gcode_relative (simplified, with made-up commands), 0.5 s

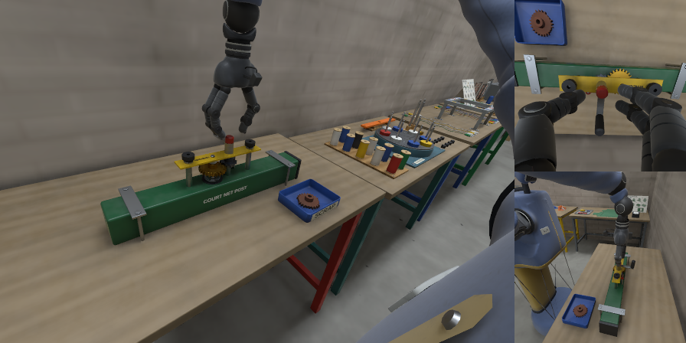R 680 -180 228, 0 2 -100, -1 100 2, 53, tips 0 -37 176, 15 39 178, -15 39 178. Camera 152 163 472, 65 -56 -51, -60 -79 11

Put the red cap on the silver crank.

G91 G1 X-60.5 Y1.3 Z68.6 A-1.1 B-0.3 C0.0 S59.6
M100 (thumb) 0.0 -2.0 -0.1
